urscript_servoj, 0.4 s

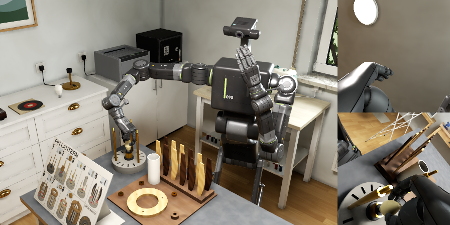R joints 92 85 -107 84 -54 71 86, 360 -486 979, 5 -8 -100, 14 99 -7, 24, tips 14 27 124, 23 66 125, 6 67 125, -10 43 56, -22 42 51. L joints 28 -1 -18 136 -59 25 -169, 221 38 1453, -58 -62 53, -65 -4 -76, 96, tips 15 12 123, 21 -106 124, 4 -106 125, -13 -107 122, -28 -104 102. Torso joints 383. Base. Camera 1668 295 1885, -83 -35 -44, -39 92 0
servoj([1.6104, 1.4807, -1.8701, 1.4702, -0.9467, 1.2396, 1.4952]) # right
rq_move(192) # right
set_thumb([0.014, 0.027, 0.124]) # right
set_index([0.023, 0.066, 0.125]) # right
set_middle([0.006, 0.067, 0.125]) # right
set_ring([-0.010, 0.043, 0.056]) # right
set_little([-0.022, 0.042, 0.051]) # right
servoj([0.4912, -0.0243, -0.3082, 2.3704, -1.0274, 0.4337, -2.9474]) # left
rq_move(0) # left
set_thumb([0.015, 0.012, 0.123]) # left
set_index([0.021, -0.106, 0.124]) # left
set_middle([0.004, -0.106, 0.125]) # left
set_ring([-0.013, -0.107, 0.122]) # left
set_little([-0.028, -0.104, 0.102]) # left
set_torso([0.383])
set_base([0.000, 0.000, 0.0000])

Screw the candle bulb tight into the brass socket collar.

servoj([1.6087, 1.4985, -1.8673, 1.4959, -0.9538, 1.2103, 1.5257]) # right
rq_move(228) # right
set_thumb([0.013, 0.027, 0.124]) # right
set_index([0.023, 0.065, 0.125]) # right
set_middle([0.006, 0.066, 0.125]) # right
set_little([-0.021, 0.041, 0.051]) # right
servoj([0.4910, -0.0234, -0.3076, 2.3715, -1.0275, 0.4330, -2.9464]) # left
set_base([0.000, 0.000, -0.0004])
